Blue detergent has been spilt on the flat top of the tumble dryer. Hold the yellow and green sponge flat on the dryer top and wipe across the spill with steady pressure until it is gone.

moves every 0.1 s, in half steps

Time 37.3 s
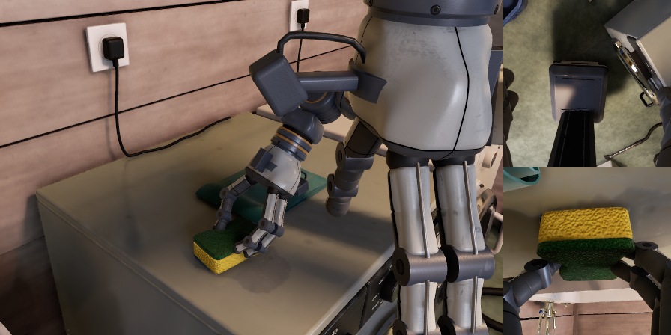C528 R498600386449577461560500420046t500468646i512532647m488530647e552549399 L520544304500600500488500599126t500575645i512426647m488426647e543492298

R484498516
R486500515
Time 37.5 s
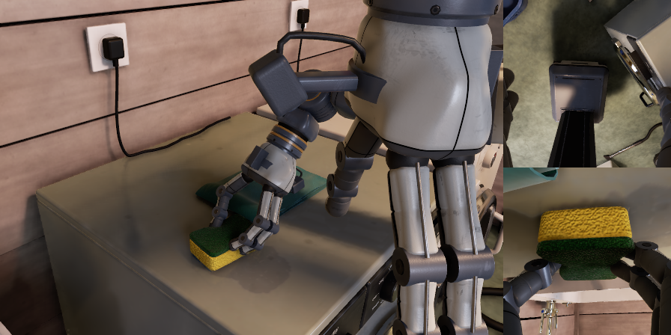C528 R497600388449577461560500420046t500468646i512532647m488530647e550549400 L520544304500600500488500599126t500575645i512426647m488426647e543492298

R488500514
R489498513
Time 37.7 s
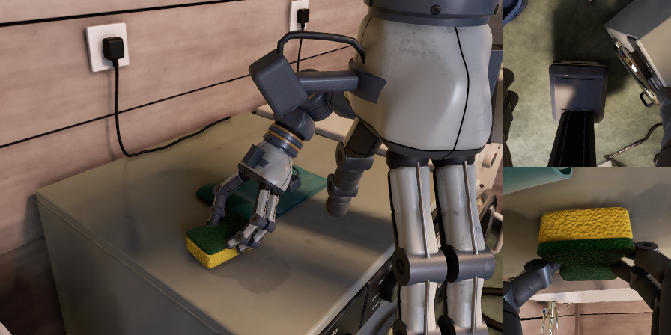C528 R495600389449577461560500420046t500468646i512532647m488530647e549549401 L520544304500600500488500599126t500575645i512426647m488426647e543492298

R488498512
R486500511
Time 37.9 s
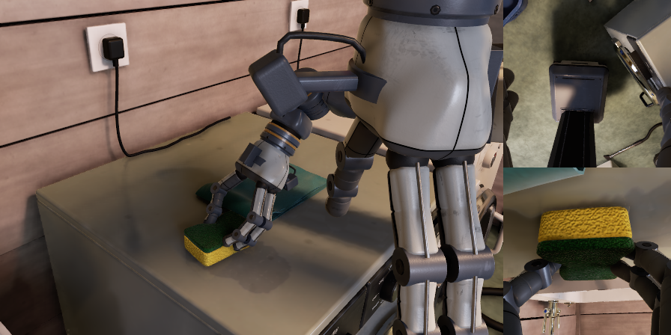C528 R494600390449577461560500420046t500468646i512532647m488530647e548549402 L520544304500600500488500599126t500575645i512426647m488426647e543492298

R485500509
R481498504
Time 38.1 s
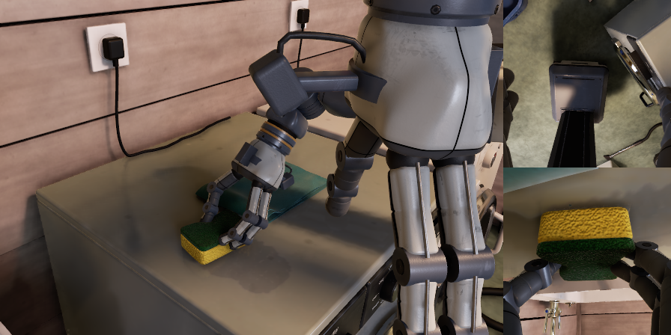C528 R493600391449577461560500420046t500468646i512532647m488530647e546550403 L520544304500600500488500599126t500575645i512426647m488426647e543492298

R479498496
R482498485
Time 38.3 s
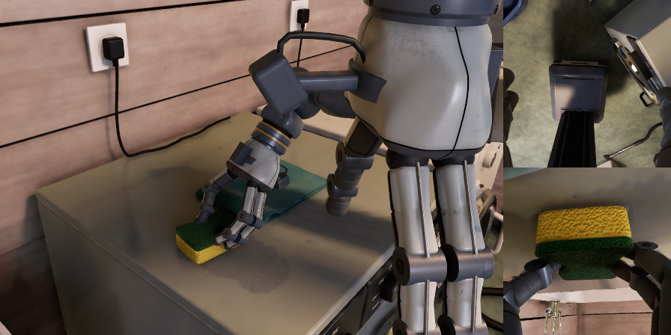C528 R490600391449577462560500420046t500468646i512532647m488530647e545549403 L520544304500600500488500599126t500575645i512426647m488426647e543492298

R489500474
R505500465
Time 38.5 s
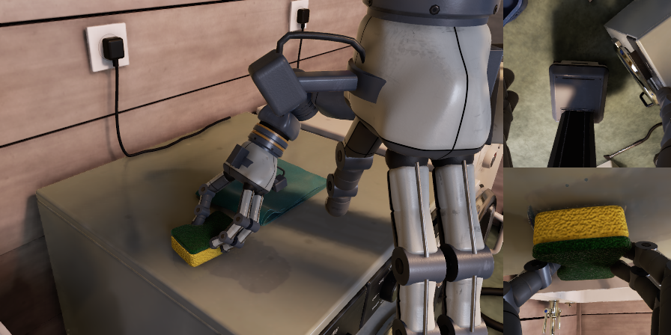C528 R490600388448577462560500420046t500467646i512531646m488530647e544549401 L520544304500600500488500599126t500575645i512426647m488426647e543492298

R522500459
R539498456
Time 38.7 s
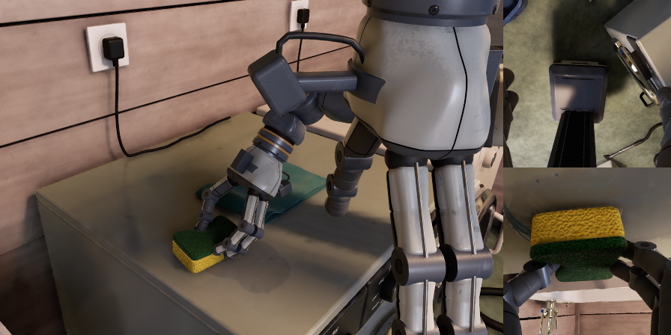C528 R492600384448577462560501420046t500466646i512530646m488529647e546549398 L520544304500600500488500599126t500575645i512426647m488426647e543492298

R549498453
R552498451
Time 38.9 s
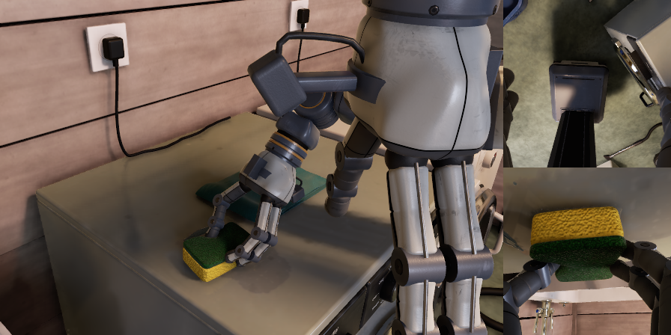C528 R496600381448577462560501420046t500466646i512530646m488529647e550549394 L520544304500600500488500599126t500575645i512426647m488426647e543492298

R550500452
R545500457
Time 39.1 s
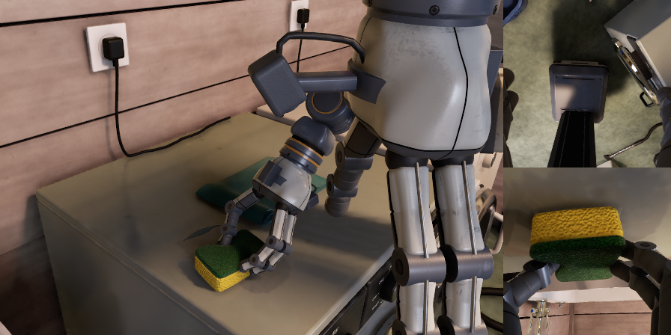C528 R502600375448577462560501420046t500466646i512530646m488529647e555549389 L520544304500600500488500599126t500575645i512426647m488426647e543492298

R539500463
R530500473
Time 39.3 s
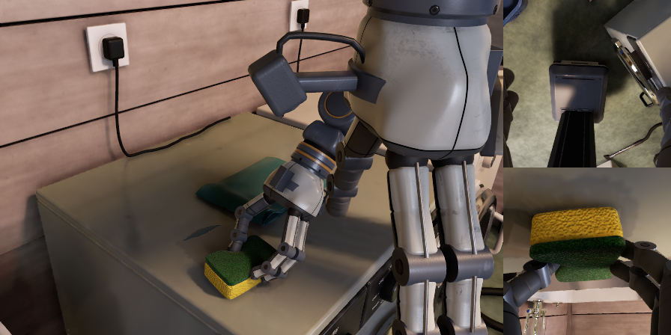C528 R505600372448577462560501420046t500466646i512530646m488529647e559549386 L520544304500600500488500599126t500575645i512426647m488426647e543492298

R523500480
R518500483
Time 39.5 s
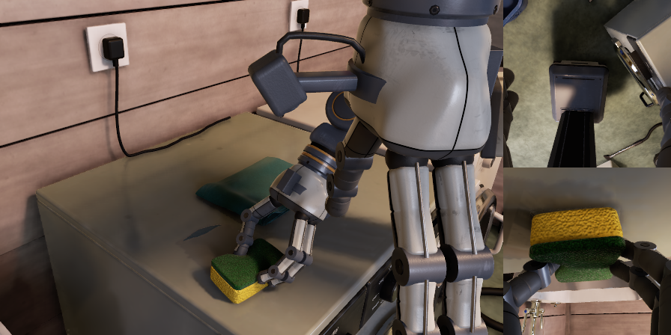C528 R507600370448577462560501420046t500466646i512530646m488529647e561549384 L520544304500600500488500599126t500575645i512426647m488426647e543492298

R518498483
R518498483
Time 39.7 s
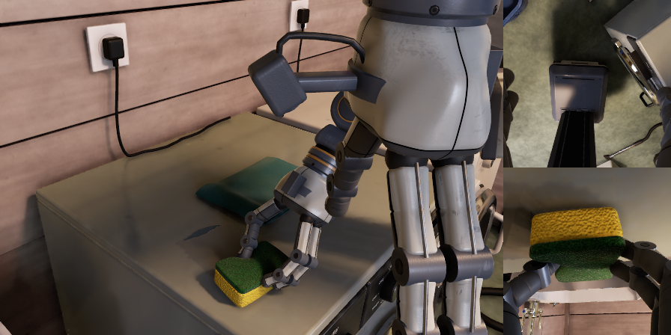C528 R509600369448577462560501420046t500466646i512530646m488529647e563549383 L520544304500600500488500599126t500575645i512426647m488426647e543492298

R517500485
R513500490
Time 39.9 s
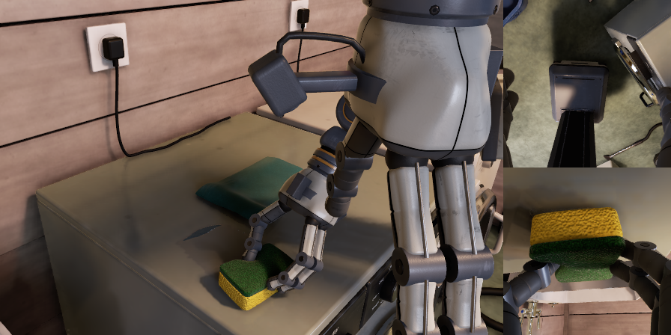C528 R510600368448577462560501420046t500466646i512530646m488529647e565549382 L520544304500600500488500599126t500575645i512426647m488426647e543492298

hold
hold
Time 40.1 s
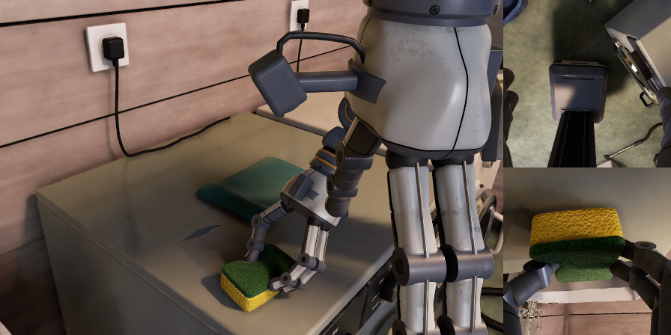C528 R510600367448577462560501420046t500466646i512530646m488529647e565549381 L520544304500600500488500599126t500575645i512426647m488426647e543492298

hold
R513498506
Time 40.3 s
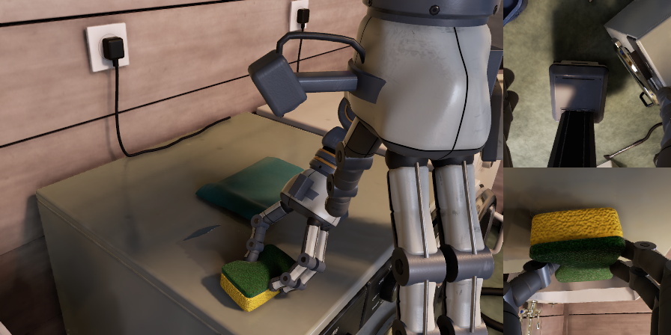C528 R510600367448577462560501420046t500466646i512530646m488529647e565549381 L520544304500600500488500599126t500575645i512426647m488426647e543492298

R523498515
R522500526
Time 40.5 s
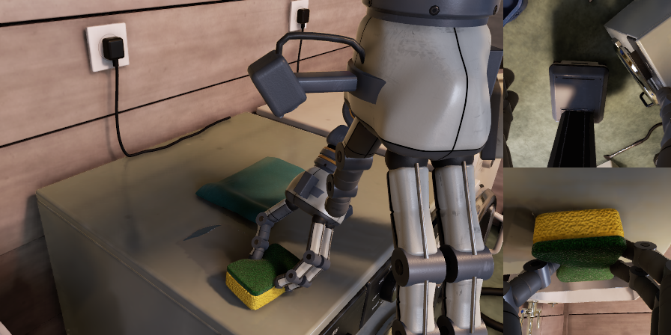C528 R512600368448577462560501420046t500466646i512531646m488529647e567549382 L520544304500600500488500599126t500575645i512426647m488426647e543492298

R511500535
R494500541
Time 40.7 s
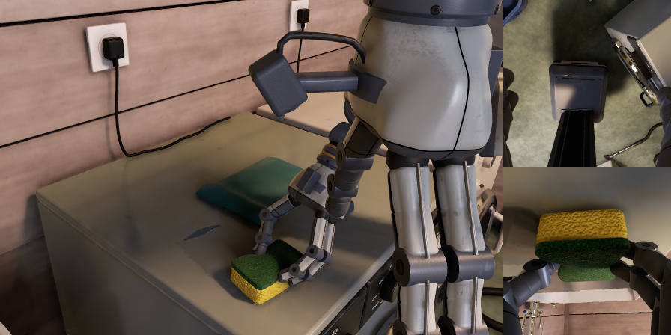C528 R513600371448577462560500420047t500467646i512531647m488530647e568549385 L520544304500600500488500599126t500575645i512426647m488426647e543492298

R479500543
R470500543
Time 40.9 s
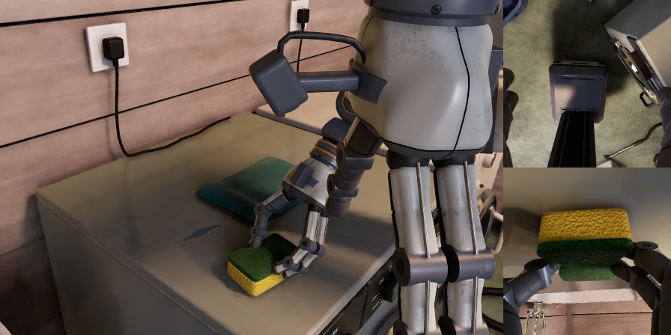C528 R511600376449577461560500420046t500467646i512532647m488530647e566549388 L520544304500600500488500599126t500575645i512426647m488426647e543492298

R466498545
R466498545
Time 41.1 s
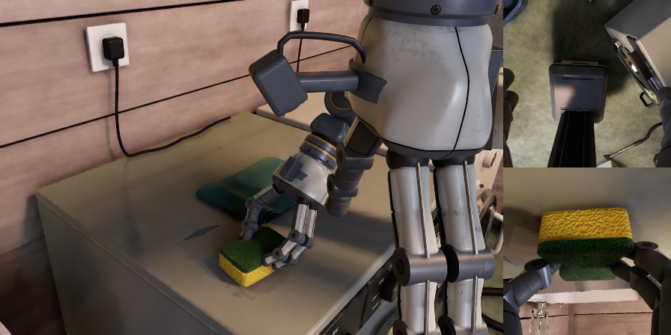C528 R508600381449577461560500420046t500468646i512532647m488530647e562549392 L520544304500600500488500599126t500575645i512426647m488426647e543492298

R465498544
R466500541
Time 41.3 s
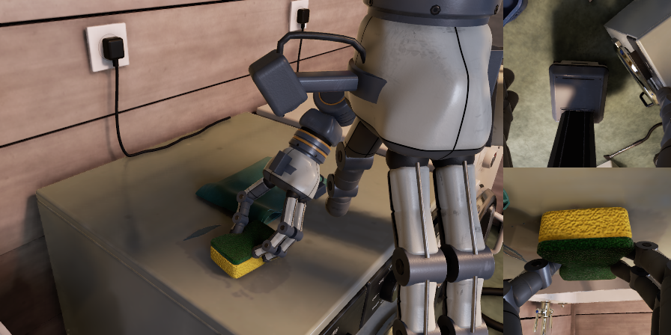C528 R504600385449577461560500420046t500468646i512532647m488530647e558549396 L520544304500600500488500599126t500575645i512426647m488426647e543492298

R466500536
R465500532
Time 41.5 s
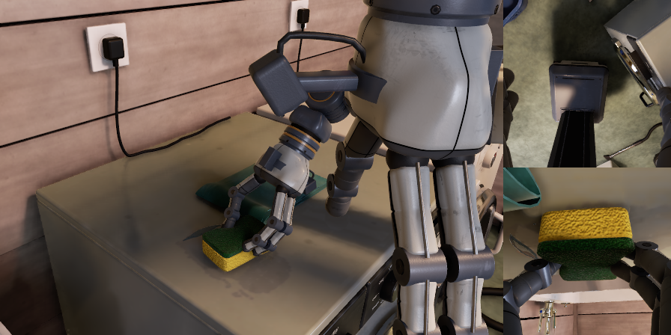C528 R502600387449577461560500420046t500468646i512532647m488530647e555549399 L520544304500600500488500599126t500575645i512426647m488426647e543492298

R466498529
R467498527
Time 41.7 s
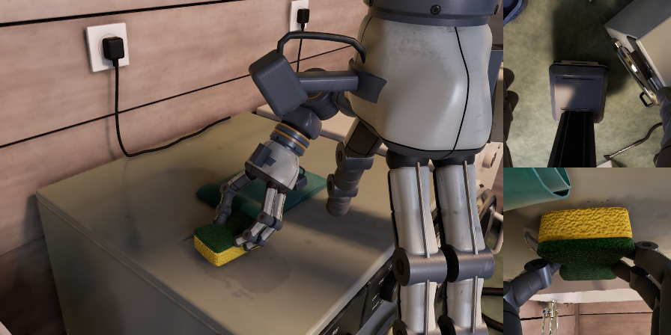C528 R497600391449577461560500420046t500468646i512532647m488530647e552549402 L520544304500600500488500599126t500575645i512426647m488426647e543492298

R468500524
R473500521
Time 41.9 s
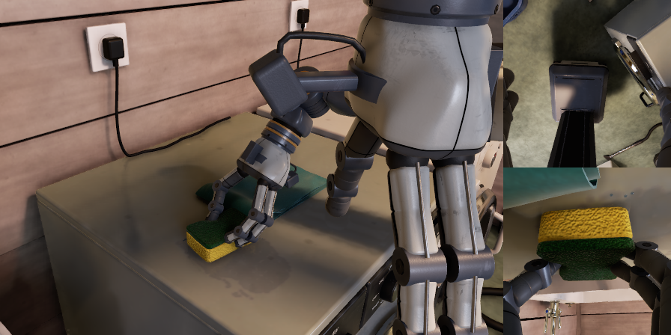C528 R495600392449577461560500420046t500468646i512532647m488530647e548549404 L520544304500600500488500599126t500575645i512426647m488426647e543492298

R480498517
R485498514
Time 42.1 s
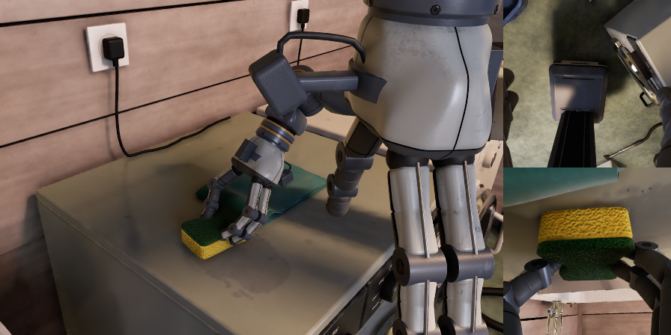C528 R493600394449577461560500420046t500468646i512532647m488530647e546549406 L520544304500600500488500599126t500575645i512426647m488426647e543492298

R487498513
R488500514
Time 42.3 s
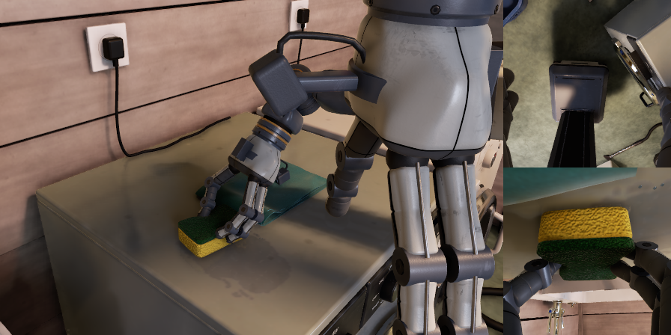C528 R491600395449577461560500420046t500468646i512532647m488530647e545550407 L520544304500600500488500599126t500575645i512426647m488426647e543492298

R488500514
R488498512
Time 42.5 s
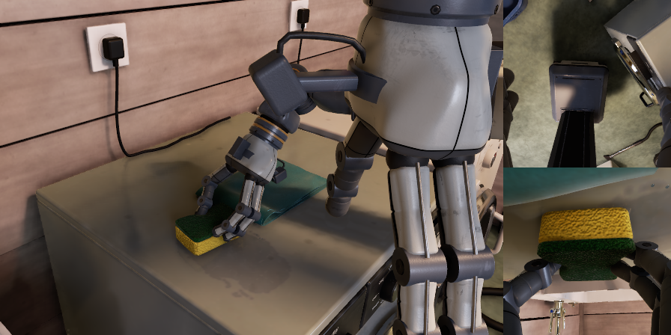C528 R490600396449577461560500420046t500468646i512532647m488530647e544550408 L520544304500600500488500599126t500575645i512426647m488426647e543492298

R488498512
R488498512
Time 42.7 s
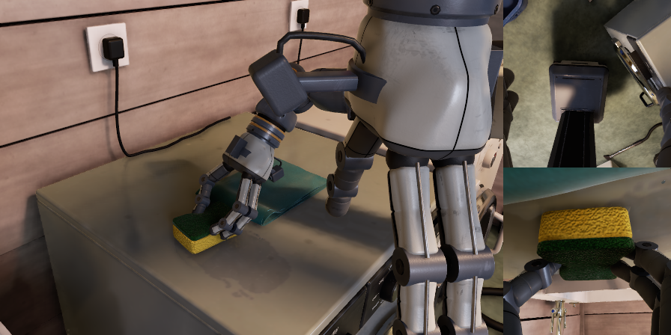C528 R489600397449577461560500420046t500468646i512532647m488530647e542550409 L520544304500600500488500599126t500575645i512426647m488426647e543492298

R489500513
R490500511
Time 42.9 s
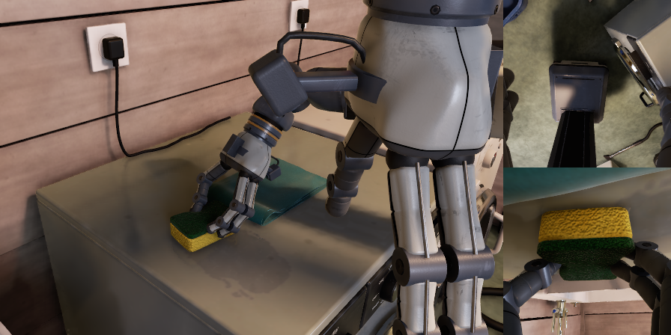C528 R488600399449577461560500420046t500468646i512532647m488530647e541550410 L520544304500600500488500599126t500575645i512426647m488426647e543492298

R492498510
R492498510
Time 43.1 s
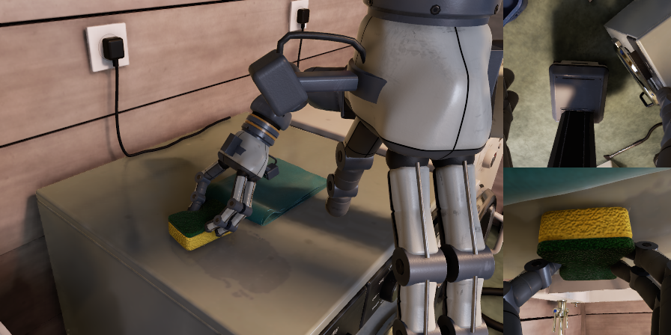C528 R487600399449577461560500420046t500468646i512532647m488530647e540550411 L520544304500600500488500599126t500575645i512426647m488426647e543492298

R492498510
R492500507
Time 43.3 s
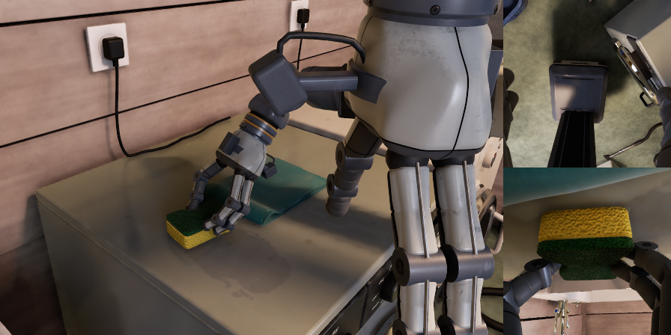C528 R486600400449577461560500420046t500468646i512532647m488530647e540550411 L520544304500600500488500599126t500575645i512426647m488426647e543492298

R492500507
R493500509
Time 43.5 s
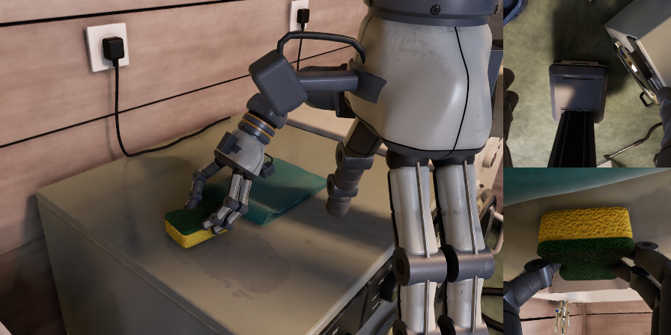C528 R485600401449577461560500420046t500468646i512532647m488530647e539550412 L520544304500600500488500599126t500575645i512426647m488426647e543492298

R493498509
R494498506
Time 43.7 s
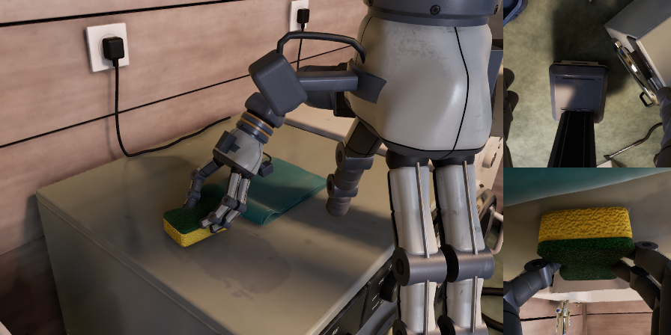C528 R485600401449577461560500420046t500468646i512532647m488530647e538550413 L520544304500600500488500599126t500575645i512426647m488426647e543492298

hold
hold
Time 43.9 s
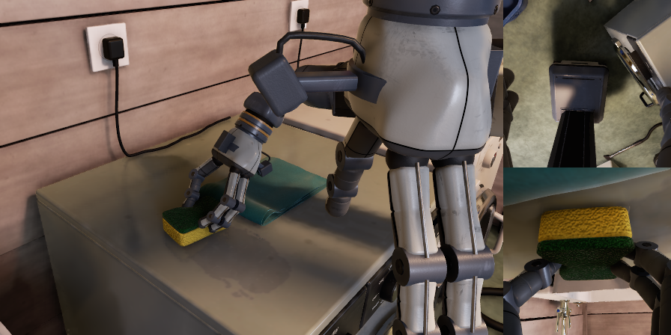C528 R485600402449577462560500420046t500468646i512532647m488530647e538550413 L520544304500600500488500599126t500575645i512426647m488426647e543492298

hold
hold
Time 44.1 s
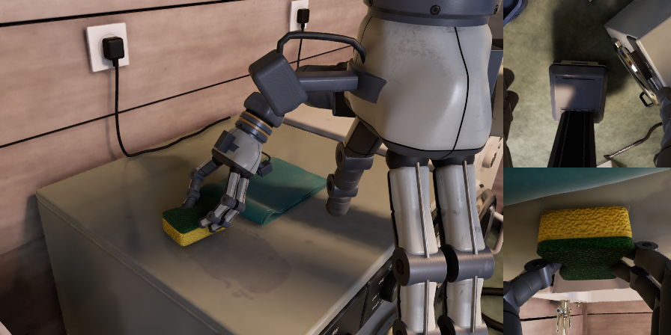C528 R485600402449577462560500420046t500468646i512532647m488530647e538550413 L520544304500600500488500599126t500575645i512426647m488426647e543492298

hold
hold
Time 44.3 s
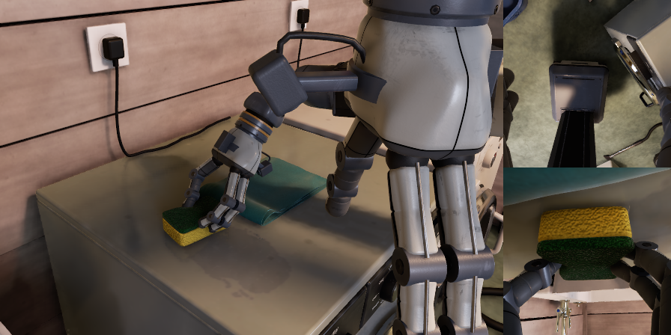C528 R485600402449577462560500420046t500468646i512532647m488530647e538550413 L520544304500600500488500599126t500575645i512426647m488426647e543492298

Rt500501499i500498500m500499499
Rt500495500i500504500m500506500
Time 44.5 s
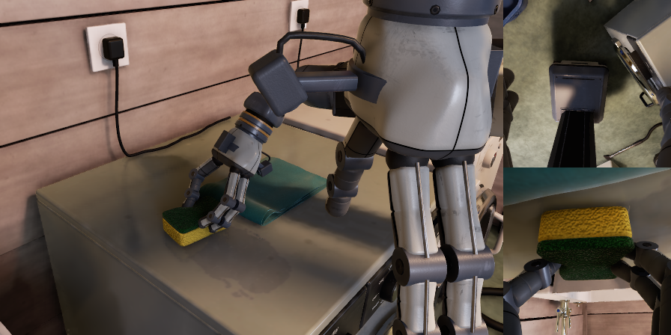C528 R485600402449577462560500420047t500467646i512532647m488530647e538550413 L520544304500600500488500599126t500575645i512426647m488426647e543492298

Rt500489500i500511500m500512500
Rt500488500i500511500m500513500
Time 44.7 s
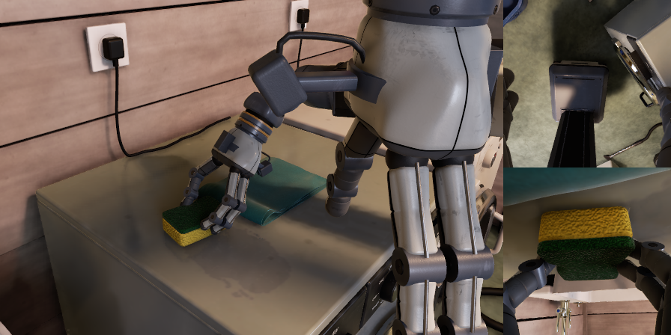C528 R484600402449577462560500420062t500460646i512539647m488539647e538550413 L520544304500600500488500599126t500575645i512426647m488426647e543492298

Rt500490499i500510499m500511499
Rt500495500i500505500m500506500
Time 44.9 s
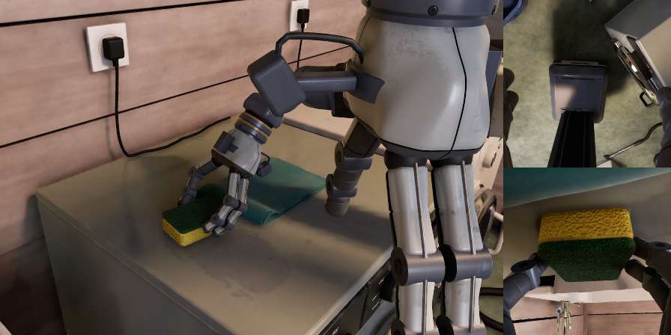C528 R484601402449577462560500420072t500455646i512544647m488544647e538550413 L520544304500600500488500599126t500575645i512426647m488426647e543492298

Ri500502500m500502500
hold
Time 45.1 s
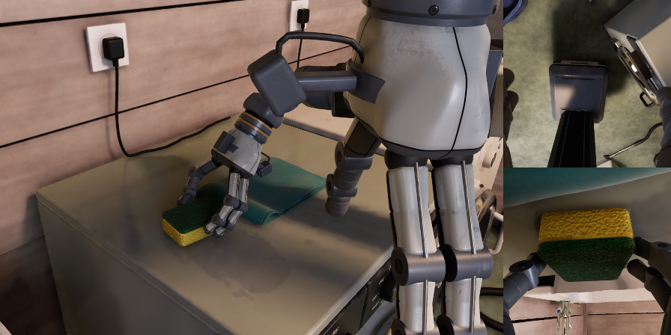C528 R484600402448577462560500420076t500453646i512546647m488546647e538550413 L520544304500600500488500599126t500575645i512426647m488426647e543492298

R505490501t500492500i500508500m500508500
R509478504t500490500i500510500m500510500
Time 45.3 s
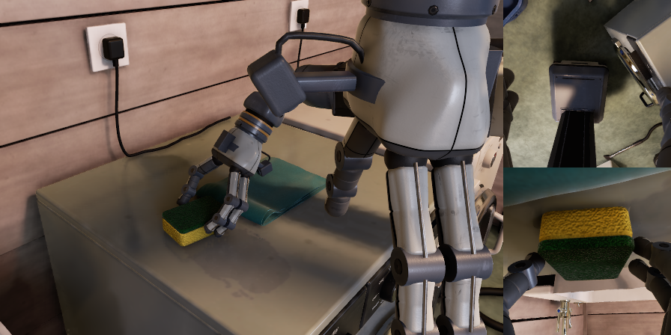C528 R484600402448577462560500420079t500451646i512548647m488548647e538549413 L520544304500600500488500599126t500575645i512426647m488426647e543492298

R518458510
R524438516
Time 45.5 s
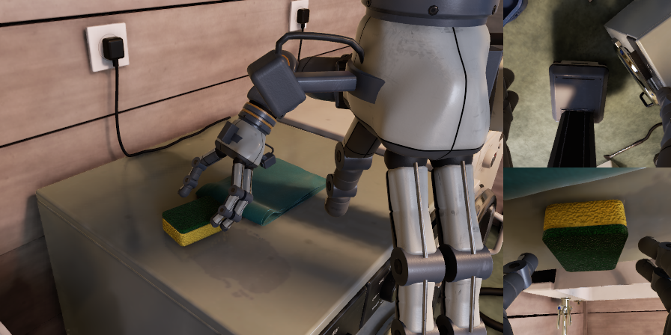C528 R486597403449577462560500420093t500444646i512554647m488555647e539547414 L520544304500600500488500599126t500575645i512426647m488426647e543492298

R528424520i500502500
R530422519
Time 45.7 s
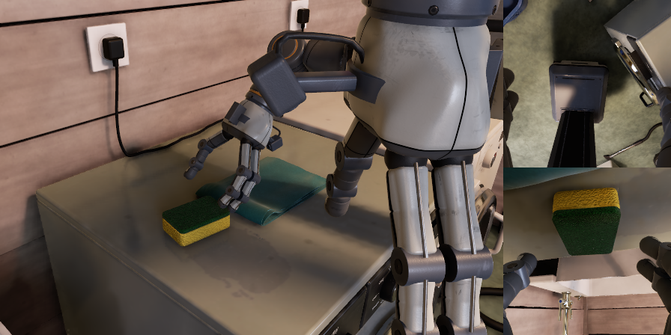C528 R488589405448577462560500420095t500443646i512556647m488556647e542541415 L520544304500600500488500599126t500575645i512426647m488426647e543492298

R526434517
R521450511
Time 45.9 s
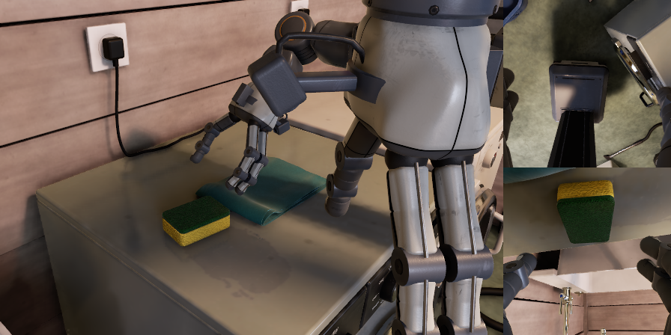C528 R491583407448577462560500420096t500443646i512556647m488556647e544535417 L520544304500600500488500599126t500575645i512426647m488426647e543492298

R511470507
R505486501
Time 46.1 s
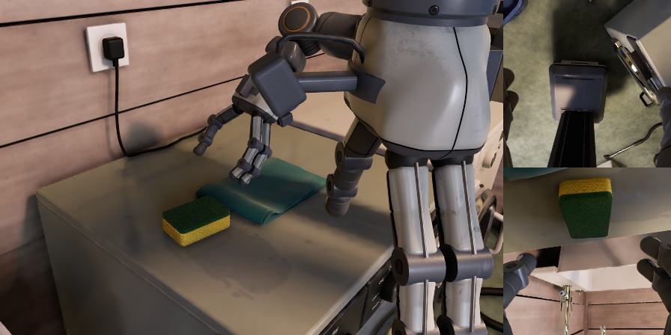C528 R492579408448577462560500420096t500443646i512556647m488556647e545532417 L520544304500600500488500599126t500575645i512426647m488426647e543492298

R502494499
hold
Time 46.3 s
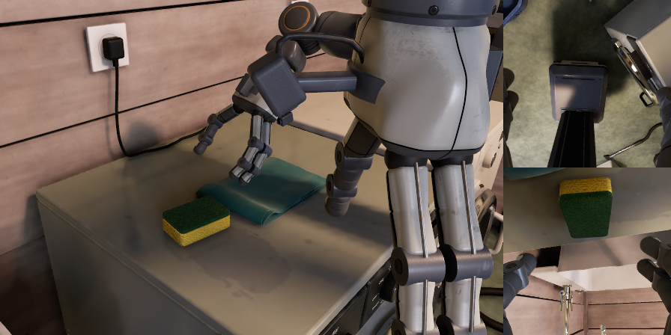C528 R493579408448577462560500420096t500443646i512556647m488556647e545532417 L520544304500600500488500599126t500575645i512426647m488426647e543492298

hold
hold
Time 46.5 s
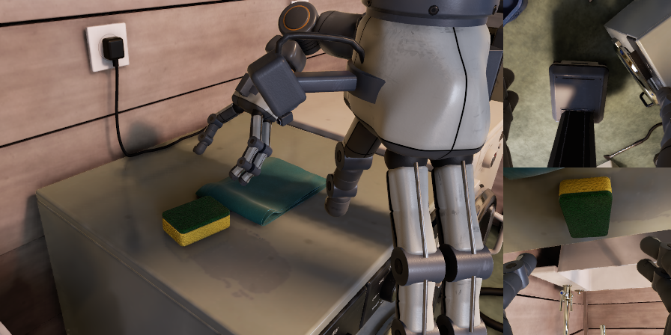C528 R492579408448577462560500420096t500443646i512556647m488556647e545532417 L520544304500600500488500599126t500575645i512426647m488426647e543492298

hold
hold
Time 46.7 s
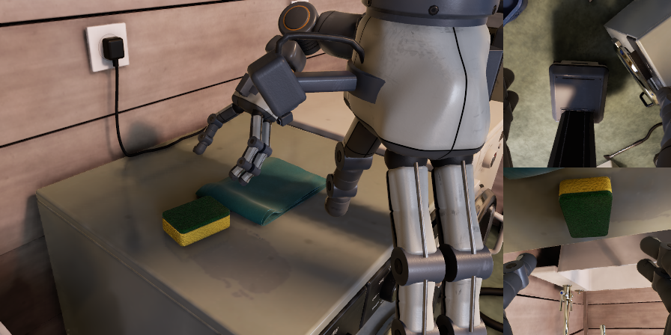C528 R492579408448577462560500420096t500443646i512556647m488556647e545532417 L520544304500600500488500599126t500575645i512426647m488426647e543492298

hold
hold
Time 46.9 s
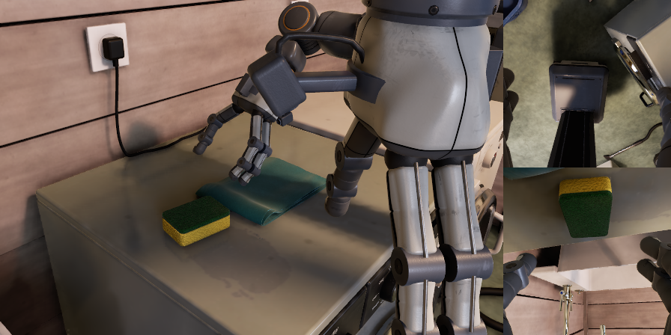C528 R492579408448577462560500420096t500443646i512556647m488556647e545532417 L520544304500600500488500599126t500575645i512426647m488426647e543492298

hold
hold
